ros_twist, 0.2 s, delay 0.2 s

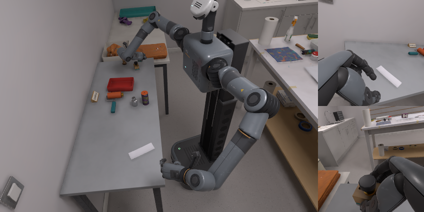R 295 -636 991, -29 -65 -71, -91 41 -1, 34, tips 16 18 123, 26 69 125, 6 69 125, -14 43 56. L 430 424 1048, -19 -72 -67, -97 26 0, 12, tips 17 -26 123, 25 -67 125, 6 -44 75, -13 -40 67. Base. Camera 580 881 1873, -19 -70 -69, -95 32 -6

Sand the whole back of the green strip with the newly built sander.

right_twist: {linear: {x: 0.064, y: 0.223, z: 0.054}, angular: {x: 0.01, y: 0.03, z: -0.70}}
right_gripper: {position: 0.019}
right_thumb: {thumb_x: 0.000, thumb_y: 0.000, thumb_z: 0.000}
right_index: {index_x: 0.000, index_y: 0.000, index_z: 0.000}
right_middle: {middle_x: 0.000, middle_y: 0.000, middle_z: 0.000}
right_ring: {ring_x: 0.000, ring_y: 0.000, ring_z: 0.000}
left_twist: {linear: {x: 0.005, y: -0.003, z: 0.000}, angular: {x: 0.00, y: 0.00, z: 0.00}}
left_gripper: {position: 0.013}
left_thumb: {thumb_x: 0.000, thumb_y: 0.000, thumb_z: 0.000}
left_index: {index_x: 0.000, index_y: 0.000, index_z: 0.000}
left_middle: {middle_x: 0.000, middle_y: 0.000, middle_z: 0.000}
left_ring: {ring_x: 0.000, ring_y: 0.000, ring_z: 0.000}
cmd_vel: {linear: {x: 0.000, y: 0.000}, angular: {z: 0.00}}
